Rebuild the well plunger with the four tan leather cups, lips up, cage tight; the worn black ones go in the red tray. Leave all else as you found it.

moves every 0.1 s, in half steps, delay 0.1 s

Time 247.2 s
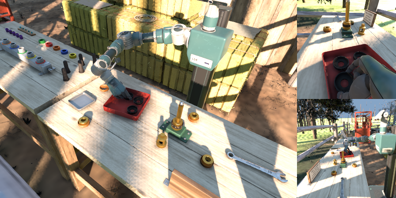C541 R482678464548584526548500412033t513514624i514579625m507545562r490543556l478542551e473630548

R502496501t500499500
Rt500499500i499501500
R504494501t500498500i500502500
R506474498500502500500t500495500i500505500m500499502r500499501l500499501
R511450493500504500500t501495500i501506500m500499506r500500503l500500503e496478501
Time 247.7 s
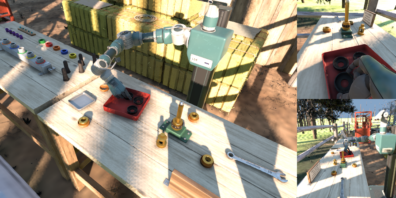C541 R482677464548584526547500412038t513510624i514582625m507545562r490543556l478542551e473630548

R527422476500508500500t502497500i501504500r500499504l500499504
R546406456501512502500i501501500m500500506r500499503l501497504
R564400439500516500500t501501500m500500506r500497504l501498505
R574404430500520500500t500503500i500497500m500500506r500498506l501499505
R581410424500524500500t500504500i500496500m500500503l500500503
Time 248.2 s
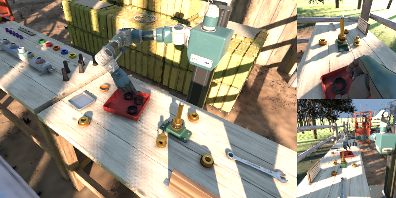C541 R491657455550584521539500408043t515507624i515586625m507544572r490540562l479539558e472625547

R582416422500526500500t501511500i501488500m500500499r500501501l500500499
R586420419499526498500t500501500i500499500m499500500r500500501l501500500e494472448
R587426416499526498500t500499500m500500501r500500501l501500501
R589430416500528500500l500500501
R590436413498528501500
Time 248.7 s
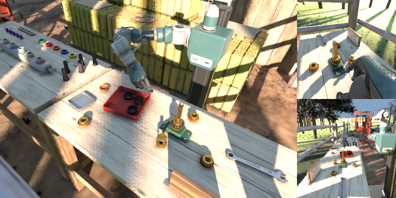C541 R512637434554584510518500402037t515511624i515582625m506544574r490540566l479539560e471619534

R594442410498526501500
R595452408499524498500e517458408
R595472408499522498500
R590496413500520500500
R571534435500516500500
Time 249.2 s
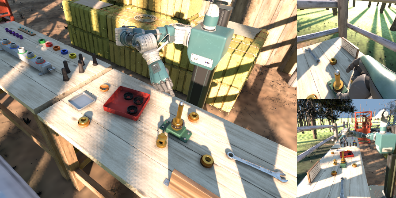C541 R535626412555584499498500400037t515511624i515583625m507544574r490540566l478539560e474609512

R545566459498512501500
R518604483498508501500e502540493
R505624495
R502626499
R502612501500500500500
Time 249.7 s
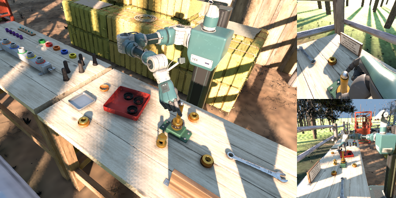C541 R543647404554584495491500400038t515511624i515583625m507544574r490540566l478539560e477615503

R502584501
R502556501
R502526499
hold
hold
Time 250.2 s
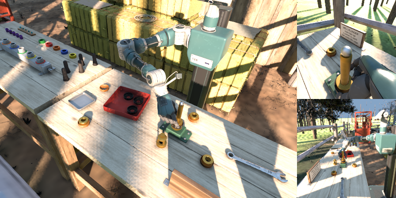C541 R543663404554584495491500400038t515511624i515583625m507544574r490540566l478539560e477625504

hold
Rt500506500i500494500
Rt500512500i500489500
Rt500512500i500488500
Rt500504499i501496499m500500499r500500499
R502500501t501512498i502487498m500500497r500500497l501500498
Rt502521495i503479495
R502486501t501523495i502477495m500500497r500500497l501500497
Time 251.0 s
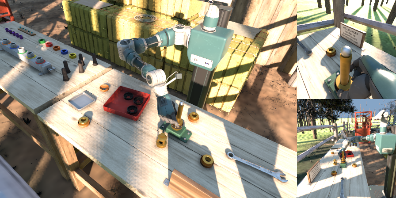C541 R543663404554584495491500400026t515518624i515575625m507544572r490540564l479539558e477625504

R502460501t502525494i503475494m500500497r500500497e498476499
R502426499i503475494m500500497r500500497l501500497e496460499
R502396499m500500497r500500497e497450497
R502380501m500500497r500500497l500500498e500446492
R502374501m500500497r500501497l500500498
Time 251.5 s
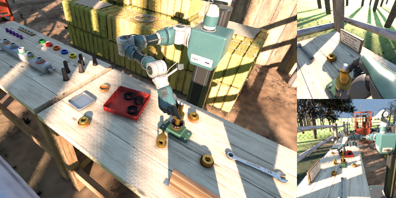C541 R543648404554584495491500400025t515519624i516574625m507544568r490540560l479539554e477619504

R502382501
R502388501m500500497l500501498
R491414511t503524494r499501499e500460506
R468442527e491476527
R437470550e478498562
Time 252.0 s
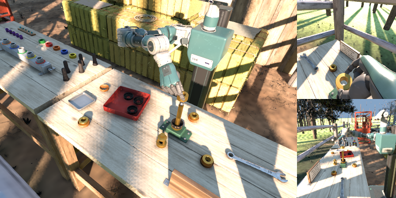C541 R542622405554584495491500400025t515519624i516575626m507544563r490541557l479540552e478606502

R412492572m500501499r500501499l500501499e472516586
R398508582e472524603
R395518585e478530608
R395524585e485532606
R394528583e493528605
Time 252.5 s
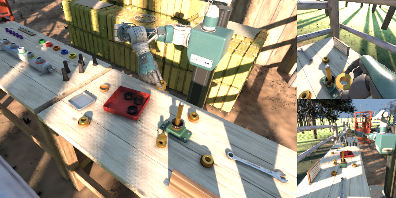C541 R518622423554584495490500400026t515519624i516575626m507545562r490542556l478541551e471609523

R396532582e500522599
R396534582e505518594
R396536582
R396540582t504525494r500501500l500501500
R398542582
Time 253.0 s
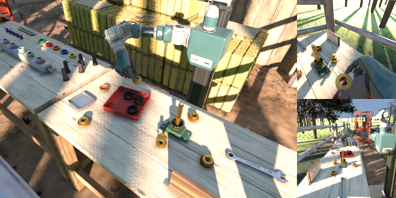C541 R490631443554584494490500400026t515519624i516575626m507545562r490542556l478541551e471614548

R398544582
R398546582
R399548579
R401552579e509504526
R403556576e507502517
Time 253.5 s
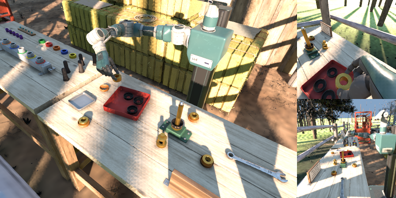C541 R464643463554584494490500400026t517519624i516575626m507545562r490543556l478542551e474617562

R408562573
R415568569
R434564553
R458556534
R482538517
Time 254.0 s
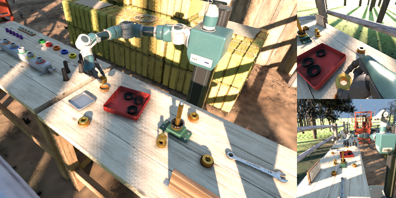C541 R442660478555584494490500400026t517519624i516575626m507545562r490543556l478542551e475619563

hold
R502500501
R502496499
hold
R502498501
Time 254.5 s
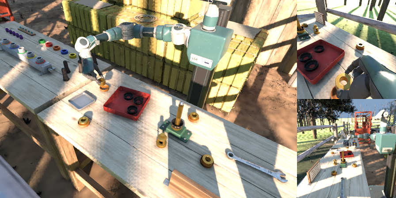C541 R440664480554584495490500400026t517519624i516575626m507545562r490543556l478542551e475621562

R508504508
R513516517
R516530521
R513538519
R509536510
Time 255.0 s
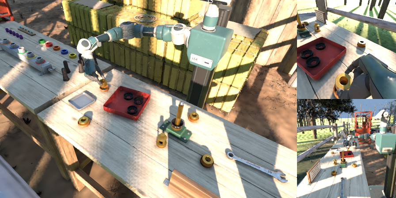C541 R442668483554584495490500400026t517519624i516575626m507545562r490543556l478542551e476621565

R505528503t501524494
R504522499
R502516499
R502508501
hold
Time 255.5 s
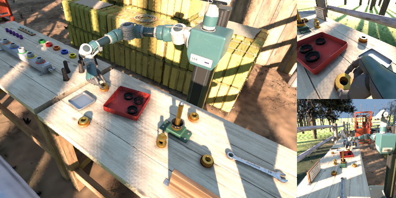C541 R443675484554584495490500400026t516519624i516575626m507545562r490543556l478542551e476622566

hold
R504498499500498500500t501519496i501482496
Rt500506499i500494499
R502496499500498500500t500499500i500501500
Rt500499500i501501500
R502496501500498500500t501499500i501502500
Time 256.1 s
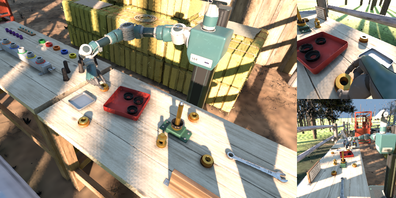C541 R443676483555584495491500400028t516518625i515576625m507545562r490543556l478542551e476623565

R504496501t500498500i500502500
R506478498t500494500i500505500m500499502r500499501l500499501
R512456492t499494500m500499506r500498504l500500503
R536442474i499503500l500499504
R565440451m500500506r500499507l501498506
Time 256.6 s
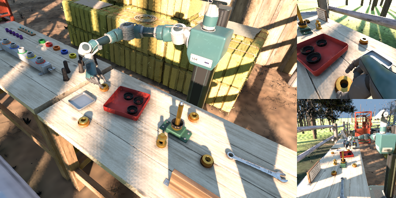C541 R443671483555584496492500400035t516513625i516581626m507544565r490542558l478541552e476622565

R591446430m500500506e503484510
R602454418t500498500i500502500r500500504l500500502e497486497
R607464413t500495500i500506500r500500502l500500502
R610470410m500500501
R611476412500502500500
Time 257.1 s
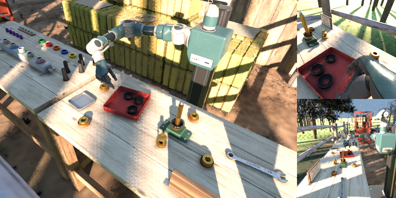C541 R464659467554584496493500400040t515509625i515584626m507544573r490540565l478540558e476618566

R613478411
R613482411
R612484409e484508432
R612488409e484502426
R612490409498502501500
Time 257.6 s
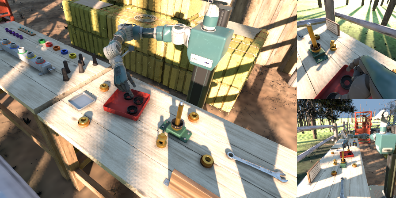C541 R492654445554584496492501400044t515506625i515588626m507544574r490540566l478540559e473621554

R612494409
R612496409
R612502409
R612506409500502500500e510498385
R609516412
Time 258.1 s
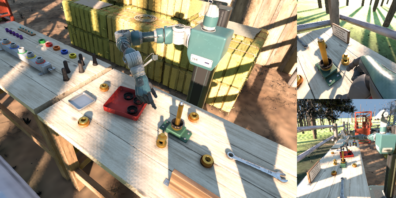C541 R520653423554584495492500400044t515506625i515588626m507544574r490540566l478540559e471622529

R604524418
R582540436
R555550458
R524552481
R509544494
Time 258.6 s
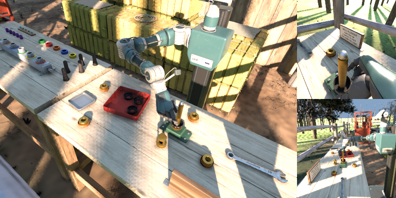C541 R542660405554584496491501400044t515506625i515588626m507544574r490540566l478540559e477625505

R502526499
hold
hold
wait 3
R501500502
hold
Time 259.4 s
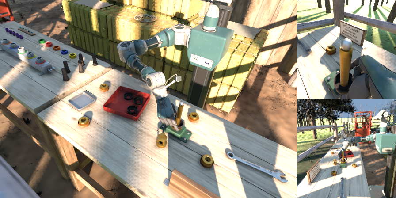C541 R543666404554584495491500400044t515506625i515588626m507544574r490540566l478540559e478628505

hold
hold
Rt500503500i500498500
Rt500508500i500492500
Rt500512500i500489500
Rt500511500i500489500
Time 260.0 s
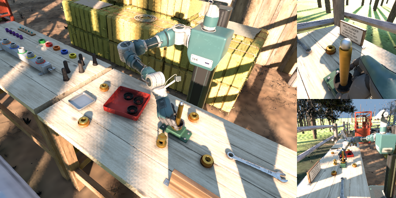C541 R543666404554584495491500400037t515512625i515582626m507544574r490540566l478540559e478628505

Rt500501500i501497500
Rt500510499i501488499m500500498r500500498l501500498
Rt501519496i502479496m500500497r500500497
Rt501522495i502476495m500500497l501500497
R502496499t502525495i503473494m500500497r500500497
R502474501m500500497r500500497l500500498e498482499
R502444501m500500497r500500497l500500498e495466497
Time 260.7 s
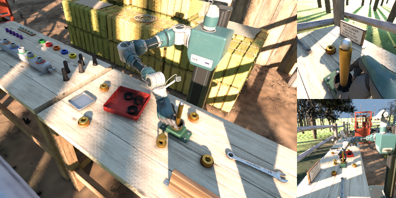C541 R543666404554584495491500400032t515515624i515579625m507544570r490540562l479540556e478628505

R502410501t502526495m500500497r500500497l500501498
R502390499
R502376499m500500497r500501497l500501498
R504376499
R502382501
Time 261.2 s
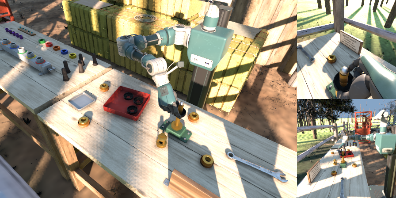C541 R543645404554584495491500400032t515514624i515579625m507544566r490541558l479541553e477618503

R497396505m500501498r499501499l500501498e503448495
R478424516500498500500e495464514
R454456529e486484539
R422492548500496500500r500502499
R399516563500494500500
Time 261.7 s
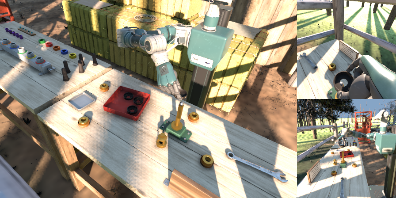C541 R538623407554584495491500400033t515514624i515579625m507545563r490542556l478542551e476607505

R388536570500494500500
R391548571500494500500
R394556568500492500500e489536588
R394560566502492499500e494530578
R394564566502492501500e499526571
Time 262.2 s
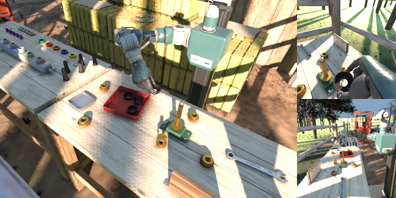C541 R511631423555584498496500400033t515514624i515579625m507545563r490543556l478542551e471616527

R398570565501492502500e502530560
R401574562500492500500e504526553
R404580559500492500500
R413584555501494502500
R426586547501494502500
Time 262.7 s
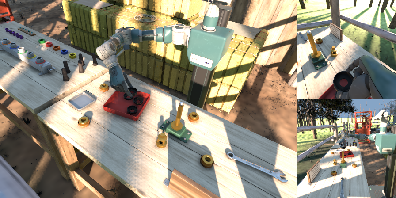C541 R484649438555584502503500400033t515514624i515579625m507545563r490543556l478542551e471622542

R451574532
R472558518
R491530506
hold
R504500501
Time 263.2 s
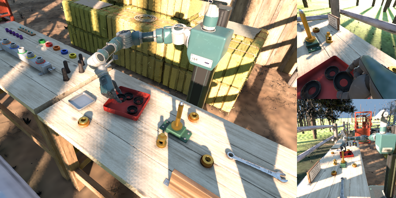C541 R472666445555584503505500400033t515514624i515579625m507545563r490543556l478542551e472628545

hold
hold
R502514499
R502532499
R502544499
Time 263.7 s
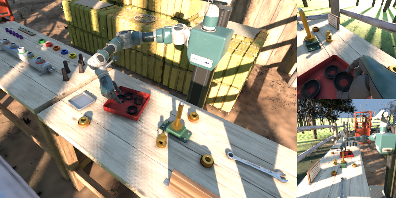C541 R472668445554584503505500400033t515514624i515579625m507545563r490543556l478542551e472628545

R502542499
R502536501e501508496
R504528501
R502514501
hold
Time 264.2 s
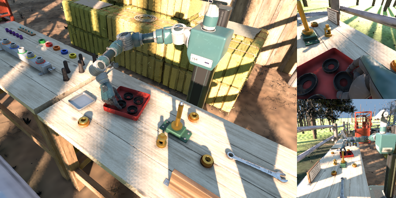C541 R472678445554584503505500400033t515514624i515579625m507545563r490543556l478542551e473631544

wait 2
Rt500513498i501487498
R502498499500502500500t499500500i500499500
Rt500499500i500501500
Rt500499500i500501500
R504498501t500499500i500502500
R504494501t500498500i500502500
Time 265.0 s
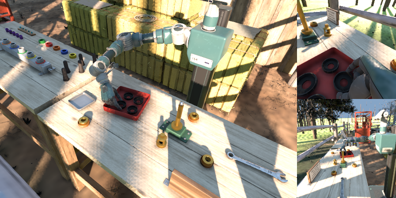C541 R472678445555584503504500400036t515512624i515581625m507545563r490543556l478542551e473631545

R502476501t500494500i500506500m500499504r500498504l500499503
R498456507500502500500t500495500i500504500m500499506
R484442525500504500500t500497500m500500506r500498507l501498506
R468442548500506500500m500500506r500500504l500499503
R448456576500508500500t500501500m500500505r500500503
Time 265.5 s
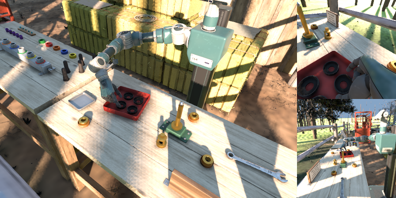C541 R471671447555584502503500400043t515507624i515586625m507544568r490541560l478540554e473628547

R435474595500510500500t500499500i500502500m500499504r500500502l500500502
R428496607500510500500r500500502
R427506605500510500500r500500502
R432516599500508500500l501500501
R439520587500508500500r500499501l501500501e507490527
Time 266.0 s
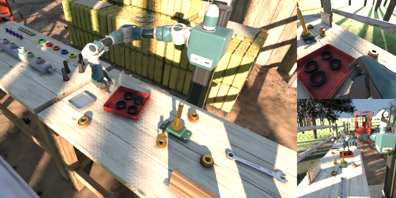C541 R454666469555584497495500400045t515506624i514588625m507543574r490541565l478540558e475624561

R456522566r500499501e504492515
R470520543501504502500l500499501
R487512522
hold
hold
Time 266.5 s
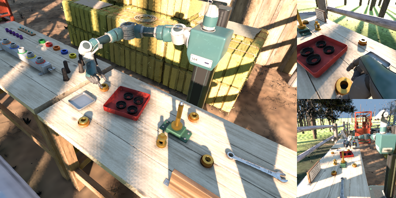C541 R443671484554584495490500400045t515506624i514588625m507543574r490540566l479539559e476622566

hold
hold
hold
R504498499
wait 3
R504518501
R504538501
R502546499
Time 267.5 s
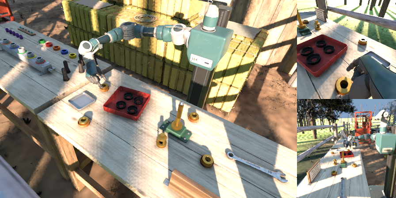C541 R443672483554584495491500400045t515506624i514588625m507543574r490540566l478539559e476622566

R502534499
R502518499
hold
hold
Rt500502500i500498500
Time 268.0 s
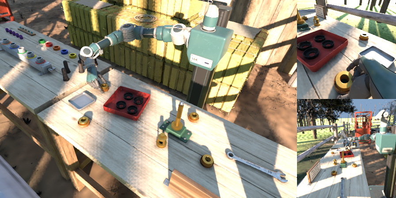C541 R443680483554584495490500400045t515506624i514588625m507543574r490540566l478539559e476624565

Rt500508500i500492500
Rt500511500i500489500
Rt500511500i500488500
Rt500498500i500499500
Rt501507499i502491499m500500499r500500499l500500499
Rt502517497i503482497m500500497r500500497l501500497
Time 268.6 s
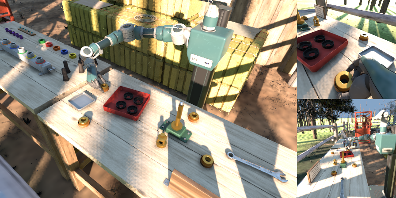C541 R443679483554584495490500400035t515512625i514581626m507543574r490540566l478539559e476624565

Rt502525496i503476495
Rm500500497r500500497l501501497
Rt501526495i502474494m500500497r500500497l501501497
Rm500500497r500500497
R502498501t502526495i503474495m500500497r500500497l500500498
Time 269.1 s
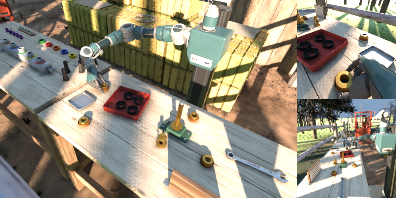C541 R443680483554584495490500400033t515514624i515579625m507543569r490540561l479540555e476624565

hold
Rm500500497r500501497l500500498
hold
R504494501
R506476498t503525495m500501498r499501499l500501499
R512454492
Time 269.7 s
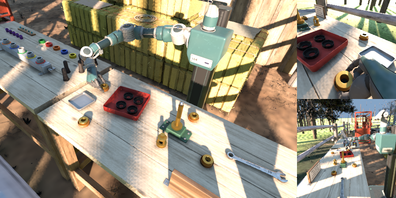C541 R443679483554584495490500400032t515514624i516579626m507543565r490541557l479540552e476624565

R531432477
R557420458i502474494m500501499r500501499l500501499
R576418438
R588422428
R595430424
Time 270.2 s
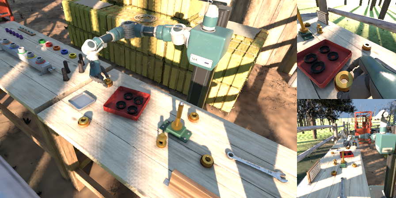C541 R452664476554584495490500400033t515514624i515579625m507545563r490542556l478541551e477620568

R597432422e490490478
R599438421
R598440419
R600444419
R600444419
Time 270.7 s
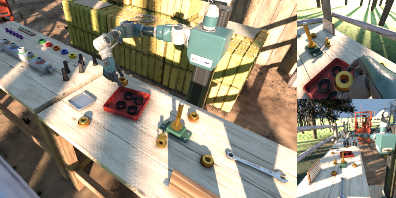C541 R476648457554584495491500400033t515514624i515579625m507545563r490542556l478542551e475619562

R602446418
R602448418
R604450418e487486412
R604454418
R604456416
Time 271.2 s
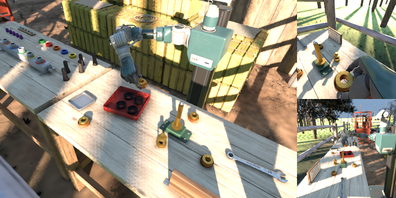C541 R502636437554584495491500400033t515514624i515579625m507545563r490542556l478542551e471619543

R604460416499500498500
R605464415
R605468415e518474389
R602478416e526474391
R594490425e530482403
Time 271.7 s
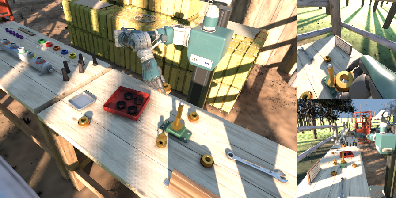C541 R528626416554584496491501400033t515514624i515579625m507545563r490542556l478542551e473614516

R570508444e526496429
R545520467e515502463
R519518487e506510484
R508506498e501508496
Re499504498
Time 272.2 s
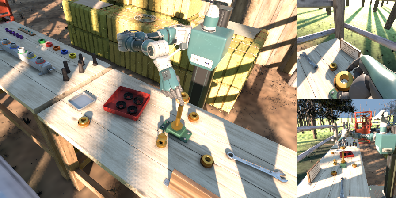C541 R543628404554584496491500400033t515514624i515579625m507545563r490542556l478542551e478612501

hold
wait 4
R501498502
hold
hold
hold
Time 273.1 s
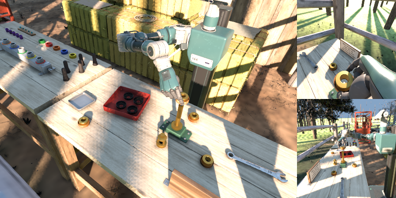C541 R543629404554584495491500400033t515514624i515579625m507545563r490542556l478542551e478612501

R504510499
R506520498
R506528498
R504526501
R502528501
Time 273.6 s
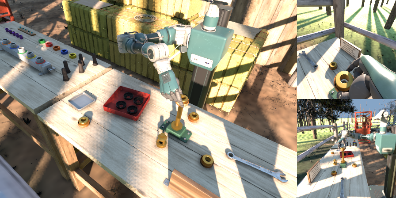C541 R543632404554584495491500400033t515514624i515579625m507545563r490542556l478542551e478614501

R502536501
R502556501
R502574501e499536511
R502588501e499536511
R502590499
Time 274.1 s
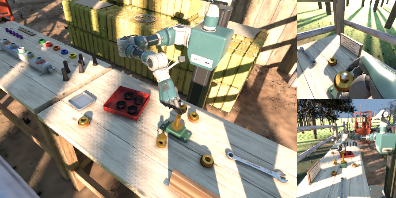C541 R543644404554584495491500400033t515514624i515579625m507545563r490542556l478542551e478620503

R502586501
R502576501
R502556501
R502538501
R502516501
